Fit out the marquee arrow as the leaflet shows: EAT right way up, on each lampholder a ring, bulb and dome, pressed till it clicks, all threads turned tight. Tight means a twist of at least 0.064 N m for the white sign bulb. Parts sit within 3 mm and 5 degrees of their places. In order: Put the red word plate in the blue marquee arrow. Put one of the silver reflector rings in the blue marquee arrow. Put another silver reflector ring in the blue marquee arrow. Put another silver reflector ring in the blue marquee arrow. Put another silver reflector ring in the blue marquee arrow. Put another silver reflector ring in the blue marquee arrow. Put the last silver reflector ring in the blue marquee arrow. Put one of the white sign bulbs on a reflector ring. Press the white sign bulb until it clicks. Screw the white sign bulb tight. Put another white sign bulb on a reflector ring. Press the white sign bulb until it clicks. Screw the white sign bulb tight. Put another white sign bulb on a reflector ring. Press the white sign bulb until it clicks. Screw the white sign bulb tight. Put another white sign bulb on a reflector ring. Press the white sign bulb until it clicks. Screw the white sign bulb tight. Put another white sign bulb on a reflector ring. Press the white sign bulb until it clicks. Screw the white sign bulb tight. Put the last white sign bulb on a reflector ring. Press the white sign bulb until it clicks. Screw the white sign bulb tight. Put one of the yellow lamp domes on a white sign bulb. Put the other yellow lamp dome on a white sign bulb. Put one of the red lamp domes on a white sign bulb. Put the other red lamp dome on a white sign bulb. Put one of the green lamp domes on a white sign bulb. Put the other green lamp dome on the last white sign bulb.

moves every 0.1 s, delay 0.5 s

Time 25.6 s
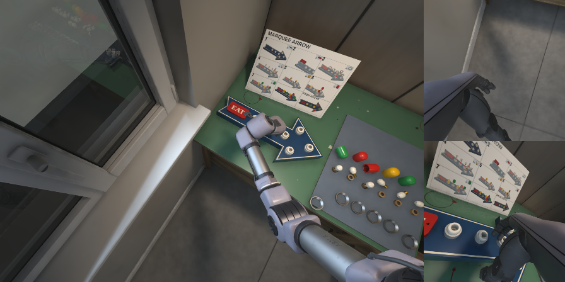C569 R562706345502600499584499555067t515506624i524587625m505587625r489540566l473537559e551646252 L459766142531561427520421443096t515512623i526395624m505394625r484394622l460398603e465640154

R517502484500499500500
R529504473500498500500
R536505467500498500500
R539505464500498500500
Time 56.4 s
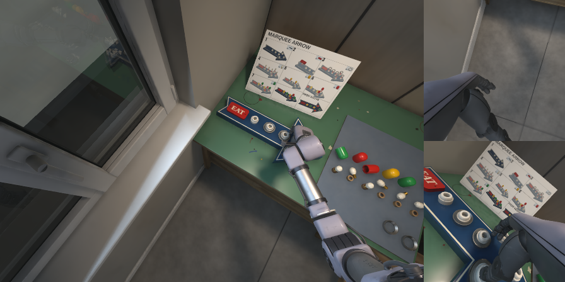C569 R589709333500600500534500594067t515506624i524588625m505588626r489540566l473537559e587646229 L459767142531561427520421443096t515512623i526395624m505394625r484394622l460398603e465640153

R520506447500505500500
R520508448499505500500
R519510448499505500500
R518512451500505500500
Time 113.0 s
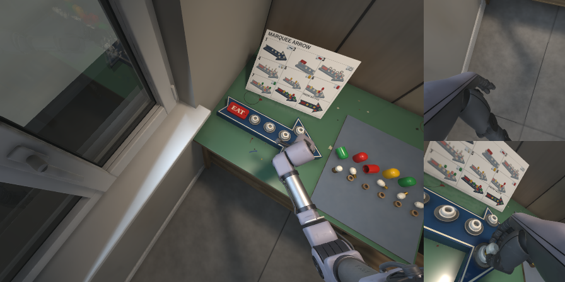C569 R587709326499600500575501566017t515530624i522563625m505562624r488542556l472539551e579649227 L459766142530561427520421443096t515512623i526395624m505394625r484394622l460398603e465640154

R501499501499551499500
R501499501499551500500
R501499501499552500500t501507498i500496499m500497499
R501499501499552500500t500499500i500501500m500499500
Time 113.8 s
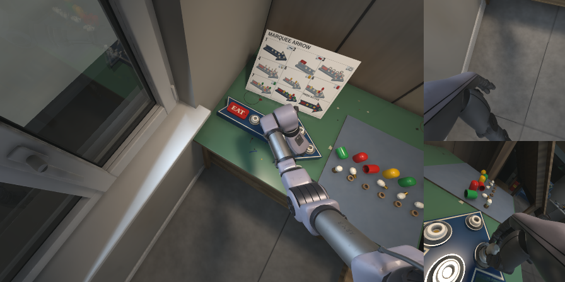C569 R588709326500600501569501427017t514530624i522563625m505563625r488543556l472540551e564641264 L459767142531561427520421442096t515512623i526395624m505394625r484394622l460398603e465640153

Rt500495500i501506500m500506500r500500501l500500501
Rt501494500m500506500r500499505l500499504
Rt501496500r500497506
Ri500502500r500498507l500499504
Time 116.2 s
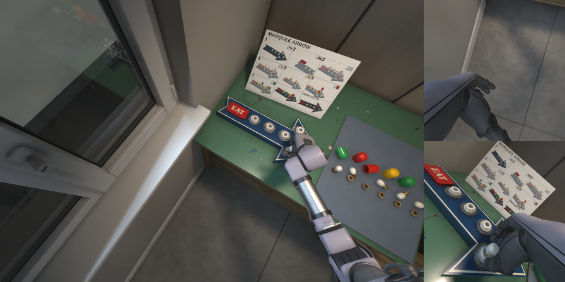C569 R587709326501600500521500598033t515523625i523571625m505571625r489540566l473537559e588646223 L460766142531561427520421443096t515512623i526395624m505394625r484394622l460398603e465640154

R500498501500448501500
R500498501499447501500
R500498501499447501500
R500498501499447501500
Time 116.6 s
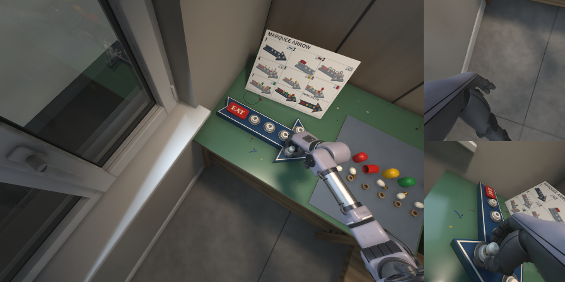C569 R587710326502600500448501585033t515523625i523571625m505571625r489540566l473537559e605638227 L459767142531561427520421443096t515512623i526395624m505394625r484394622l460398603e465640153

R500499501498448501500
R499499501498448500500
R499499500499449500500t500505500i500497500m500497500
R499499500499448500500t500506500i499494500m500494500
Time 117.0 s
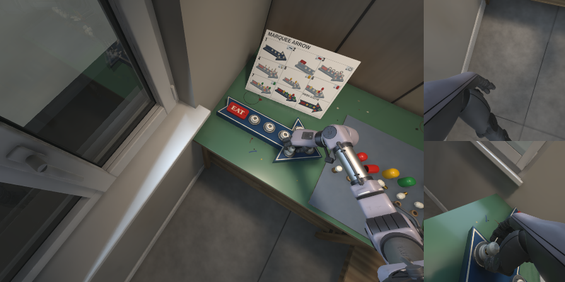C569 R588709326501600501403501526033t515523625i523571625m505571625r489540566l473537559e609634244 L459767142531561427520421442096t515512623i526395624m505394625r484394622l460398603e465640153

R499499500498449499500t500506500i499491500m500491500
R498498501499448498500t500505500i500495500m500495500
R499499500499470499500t500505500i500495500m500501500
R500499500499511499500t501505498i500497499m500498499
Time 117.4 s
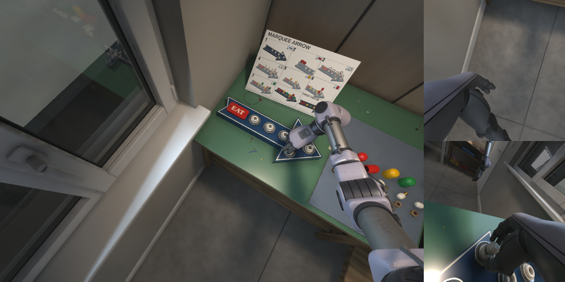C569 R588709326500600501413501451033t515523625i523571625m505571625r489540566l473537559e594633266 L459767142531561427520421442096t515512623i526395624m505394625r484394622l460398603e465640153

R501499500499540499500t501514495i499493497m500494497r500500497l500500498
R501500499499551499500t502519493i499490496m500491496
R500500499500552500500t503521493i499488496m500489496r500500497l500500497
R500499499501552501500t503523491i499487496m500489496r500500497
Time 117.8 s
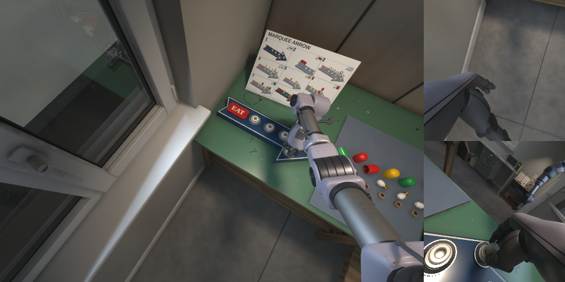C569 R588709326499600501468500405020t515529625i522565626m505564626r489540566l473537559e577629280 L459767142530561427520421442096t515512623i526395624m505394625r484394622l460398603e465640153

R500499499501552501500t504524491m500488496l500500498
R500499500500552501500i499486496r500500497l500500498
R499499500500551501500m500488495r500501497l500500498
R499499500501551501500
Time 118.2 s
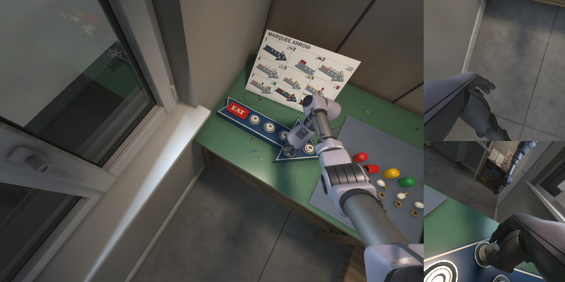C569 R588709326501600500422501437017t514532624i522564625m505564624r489540563l473537558e584630275 L459767142531561427520421443096t515512623i526395624m505394625r484394622l460398603e465640153

R499500500502552501500t503522492i499487496m500490496r500501498l500501498
R500500500501552501500t502521492i499488496m500491496r500501498l500501498
R499499500501552501500t502520493i499489496
R499499501501550500500t502519493r500501499l500501498
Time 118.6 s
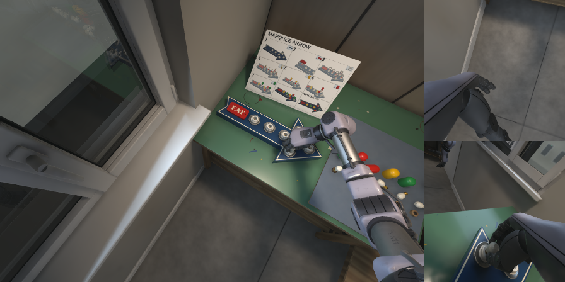C569 R588709326501600499400502508017t515532624i522564625m505563625r489540560l473537555e602634255 L459766142531561427520421443096t515512623i526395624m505394625r484394622l460398603e465640154

R499499501502549500500m500492497r500501499
R499499502502550499500l500501499
R499499502501551499500
R500499502501552499500
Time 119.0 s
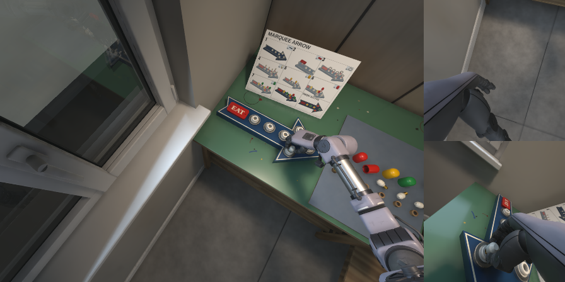C569 R588709326500600498434501575017t515532624i522564625m505563625r488542557l473538553e610634235 L459766142531561427520421443096t515512623i526395624m505394625r484394622l460398603e465640154

R500499502501553499500t502521492m500491496l500501500
R500499502500551499500
R501499502500552499500
R501499502500551499500t505522492m500490496
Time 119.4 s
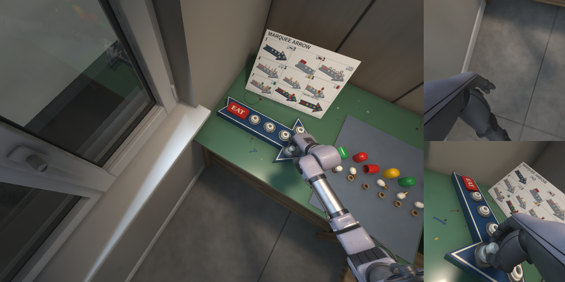C569 R587709326499600499501501600017t515531624i522564625m505563625r488543556l472539551e598642223 L459766142531561427520421443096t515512623i526395624m505394625r484394622l460398603e465640154

R502499501500552499500
R502499501499552499500t509523492
R502499501499553499500
R501499501499552499500t513522493m500492497
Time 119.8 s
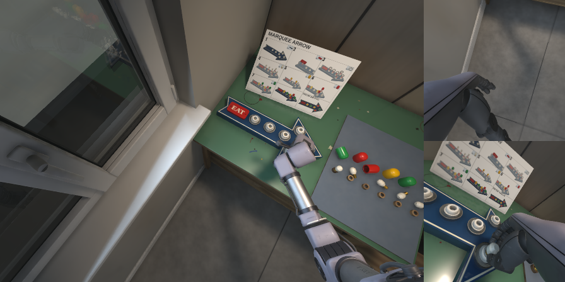C569 R587710326499600500570501571017t512531624i522563625m505563625r488543556l472540551e580649226 L459766142530561427520421443096t515512623i526395624m505394625r484394622l460398603e465640154

R500498503500545499500t508512497i500495499m500497499
R501497505500530499500t501500500i500499500m500503501
R502497506500517500500t501497501i500499500m500504502
Ri500500499m500504501
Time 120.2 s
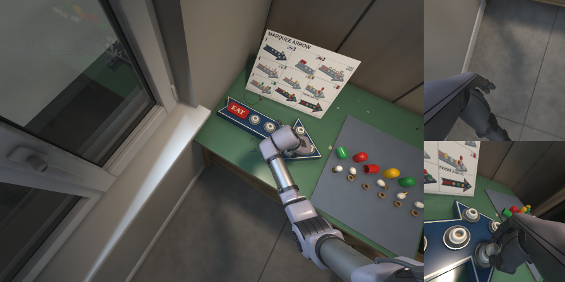C569 R588710326499600500600501503015t508531623i522562625m505561624r488543556l472540551e568649242 L459766142531561427520421443096t515512623i526395624m505394625r484394622l460398603e465640154

R501499503t502498500i500500499m500503500
Ri500501500
Rt501496499i500505500m500505500
Rt504492500i501508500m500508500r500498504l500498504
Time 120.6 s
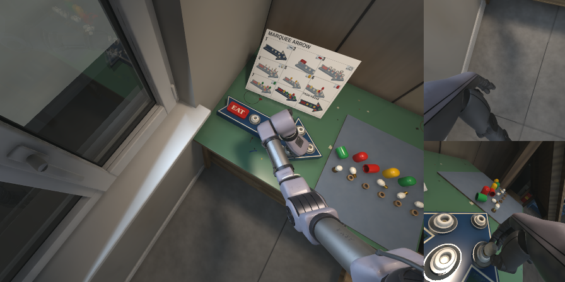C569 R587710325500600500587500450014t506532623i522564625m505560624r488543556l472540551e564644258 L459766142531561427520421443096t515512623i526395624m505394625r484394622l460398603e465640154

Rt505493501i501506501m500508501r500499505l500499504
R500500500500498500500t505497501m500504501r500499505l500499504
R500500500500480500500t503500501m500500501r500499506l500499504
R499499500500458500500m500499500r500499505l500499504
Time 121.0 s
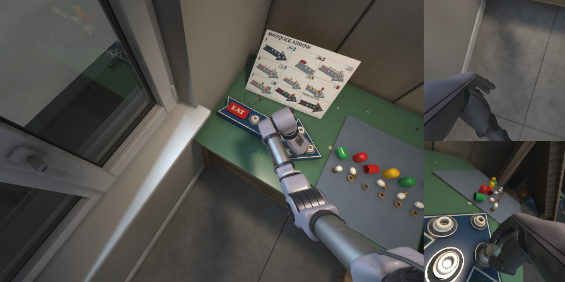C569 R588709326500600500585500448021t508528623i522565625m505564624r488543556l472540551e564643260 L459766142531561427520421443096t515512623i526395624m505394625r484394622l460398603e465640154

R499500498500447500500r500499504
R500499498500444500500t501500500
R500498499501445500500l500500501
R500498499501444500500
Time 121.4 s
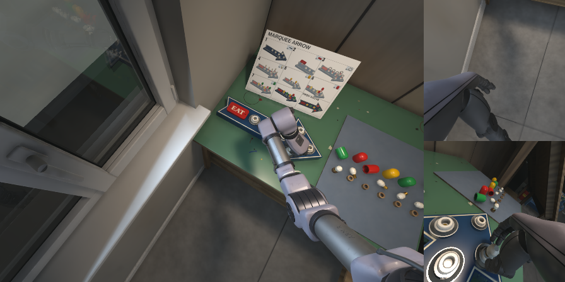C569 R588709327500600500588500452035t513522624i523572626m505572625r488541561l473539555e564643260 L459767142531561427520421443096t515512623i526395624m505394625r484394622l460398603e465640153

R500499499501444500500
R500499499501444500500
R500498499501445501500
R500498499500445501500
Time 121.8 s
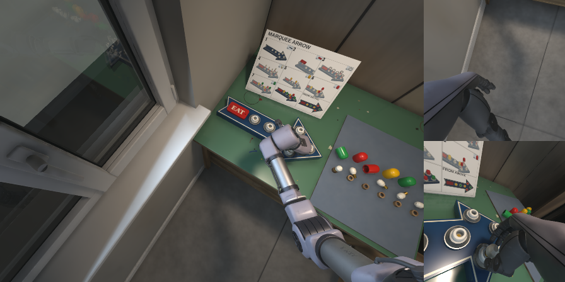C569 R587709327500600499597501525034t514522624i523572626m505571625r489540566l473538559e568649242 L459766142531561427520421443096t515512623i526395624m505394625r484394622l460398603e465640153

R500498499500445501500
R500497500501448501500
R500490500501465502500
R500483500500485501500
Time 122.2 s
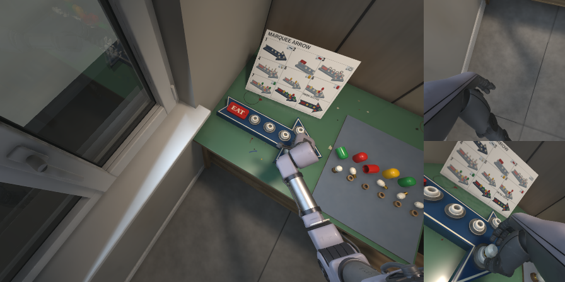C569 R587708326501600499547500588034t515522624i523572626m505571625r489540566l473538559e582648225 L459766142531561427520421443096t515512623i526395624m505394625r484394622l460398603e465640154

R500474500500497501500
R499467499
R500474499
R500488500
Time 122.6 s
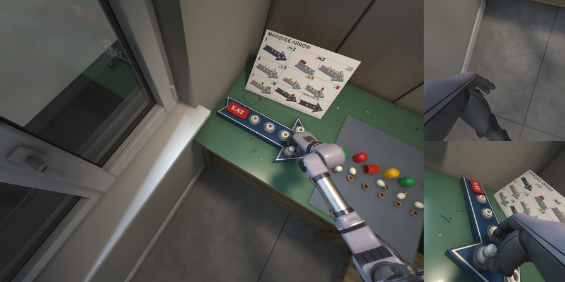C569 R587707326501600500473500596034t515522624i523572626m505571625r489540566l473538559e601641224 L460767142531561427520421443096t515512623i526395624m505394625r484394622l460398603e465640153

hold
hold
hold
hold
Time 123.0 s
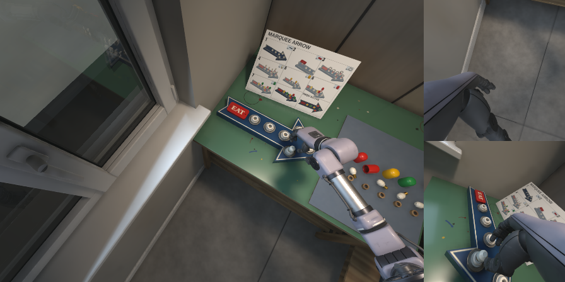C569 R587696326500600501467500594034t515522624i523572626m505571625r489540566l473538559e611635224 L460767142531561427520421443096t515512623i526395624m505394625r484394622l460398603e465640153

B501499498
B503496490
B507490477
R501500501 B512485463
B516480451
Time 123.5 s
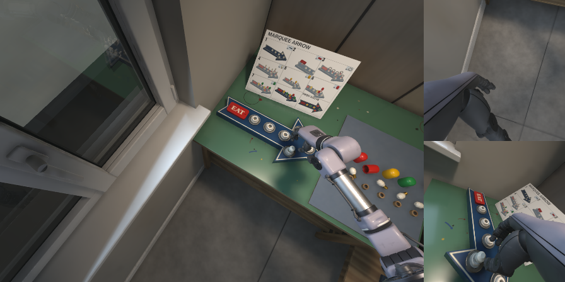C569 R587694326500600500467500595034t515522624i523572626m505571625r489540566l473538559e613633225 L459767142531561427520421443096t515512623i526395624m505394625r484394622l460398603e465640153

B518476441
B520472433
B521470427
B522469426
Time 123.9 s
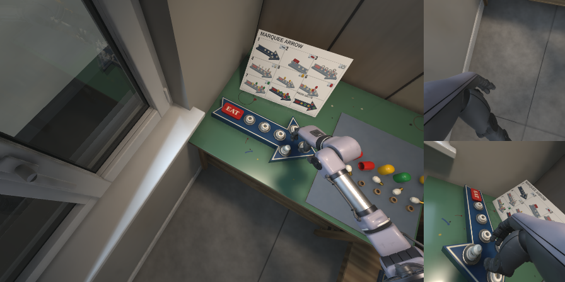C568 R589695322500600500470500595034t515522624i523572626m505571625r489540566l473538559e611633221 L457767142529561426518421442096t515512623i526395624m505394625r484394622l460398603e462640152

B522470427
B521471430
B519473434
B517477442
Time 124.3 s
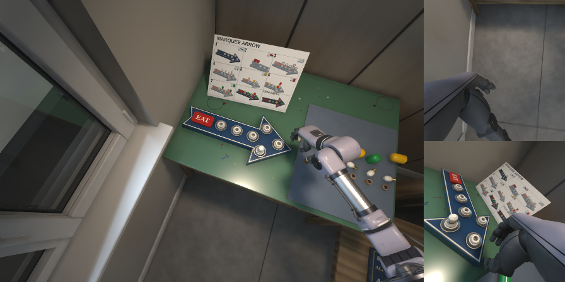C569 R593697324500600500470500595034t515522624i523572626m505571625r489540566l473538559e615636223 L460769144528561426518421442096t515512623i526395624m505394625r484394622l460398603e466642152

B515481451
B511486465
B507491478
B503496491
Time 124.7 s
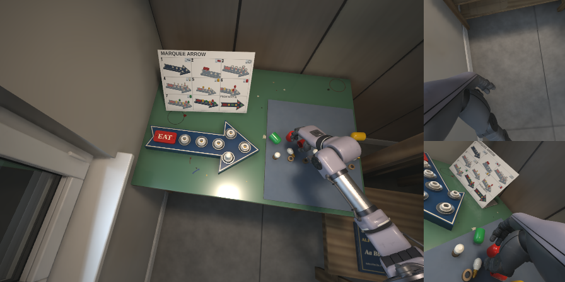C569 R593699324500600500469500595034t515522624i523572626m505571625r489540566l473538559e615637223 L461771143529561426519421442096t515512623i526395624m505394625r484394622l460398603e466644151

hold
hold
hold
hold
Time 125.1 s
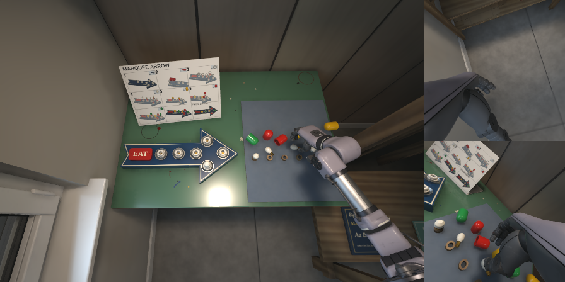C569 R593697323500600500468500595034t515522624i523572626m505571625r489540566l473538559e618636222 L465770140530561426519421442096t515512623i526395624m505394625r484394622l460398603e470643150

R504503500501497498500t500499500i500501500m500501500
R508506500502494495500
R513509501503490492500
R516512501505487490500
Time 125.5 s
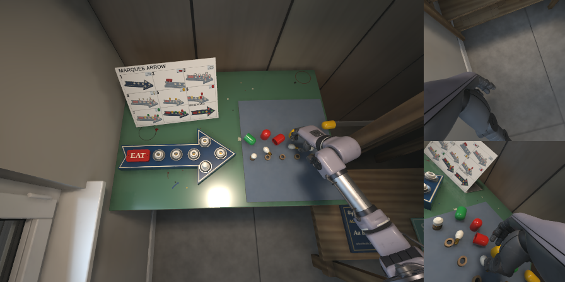C569 R590699319500600500468500595034t515522624i523572626m505571625r489540566l473538559e616638218 L462771136530561426520421442096t515512623i526395624m505394625r484394622l460398603e467644147

R518514501506486490500
R519515500506486490500
R518513501507486490500
R518513501507486490500
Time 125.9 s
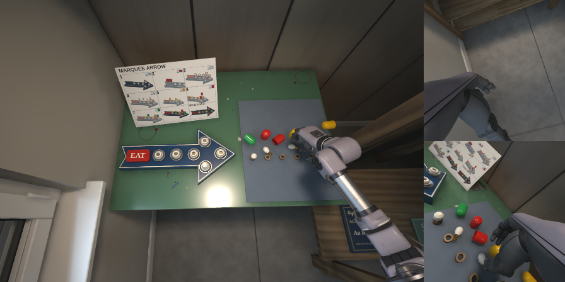C569 R593701319505600502462500592036t515521624i523572626m505572625r489540566l473538559e616638218 L462771136530561427520421442096t515512623i526395624m505394625r484394622l460398603e467644147

R519514501508486490500
R519514501508486491500
R519514500509486492500
R519514500509486492500
